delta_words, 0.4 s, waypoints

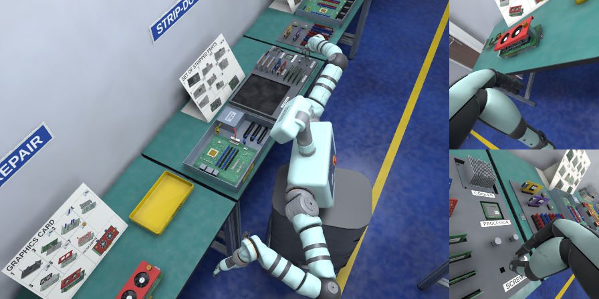R 397 1416 1697, -1 100 0, -3 0 100, 2, tips 14 30 104, 14 50 106, 5 38 53. L -72 1398 455, 0 100 0, 96 0 29, 81, tips 13 10 103, 18 -89 104, 3 -90 105. Base. Camera 1511, -5 80 59, 100 6 0

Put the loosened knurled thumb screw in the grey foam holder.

R right 11 down 35 away 7 cw 2 tipright 1 close 1t502510497i501488496m500500500 L away 1 B500500500
